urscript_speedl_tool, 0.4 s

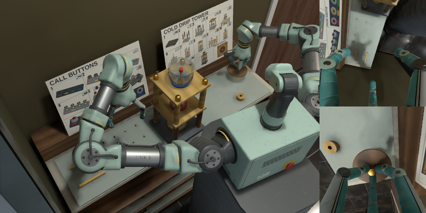R 404 1248 1229, 0 100 0, 15 0 99, 14, tips 0 -16 144, 12 7 144, -13 8 144. L -127 974 724, 0 100 0, 98 0 -19, 114, tips 0 65 146, 57 -33 147, -57 -32 147. Base. Camera 1345, 0 79 61, 100 0 0

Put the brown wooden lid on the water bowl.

speedl(in_tool([0.012, -0.013, -0.273, 0.00, 0.00, 0.00]), a=5) # right
rq_move(228) # right
set_thumb([0.000, 0.000, 0.000]) # right
set_index([0.000, 0.000, 0.000]) # right
set_middle([0.000, 0.000, 0.000]) # right
speedl(in_tool([0.000, 0.000, 0.000, 0.00, 0.00, 0.00]), a=5) # left
rq_move(49) # left
set_thumb([0.000, 0.000, 0.000]) # left
set_index([0.000, 0.000, 0.000]) # left
set_middle([0.000, 0.000, 0.000]) # left
set_base([0.000, 0.000, 0.000])
